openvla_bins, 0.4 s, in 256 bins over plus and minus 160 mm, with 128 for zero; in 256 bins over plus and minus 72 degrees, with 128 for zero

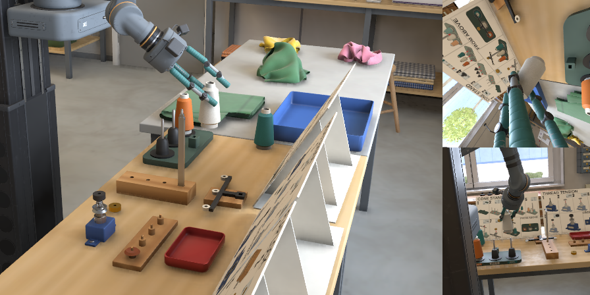R -14 -139 1642, 74 60 29, -66 71 23, 53. Base. Camera 682, 3 -93 -37

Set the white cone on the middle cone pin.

76 91 161 128 122 125 100 128 128 128
